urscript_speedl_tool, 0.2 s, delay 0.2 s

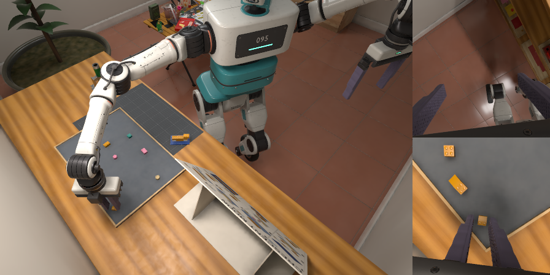R -322 833 338, 0 100 0, 100 0 0, 27. L 515 567 624, 0 100 0, -93 0 -36, 128. Base. Camera 1665, 0 80 60, 100 0 0

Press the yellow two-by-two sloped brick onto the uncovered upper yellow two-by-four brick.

speedl(in_tool([-0.001, 0.001, 0.020, 0.00, 0.00, 0.00]), a=5) # right
rq_move(202) # right
speedl(in_tool([0.000, 0.000, 0.000, 0.00, 0.00, 0.00]), a=5) # left
rq_move(0) # left
set_base([0.000, 0.000, 0.00])
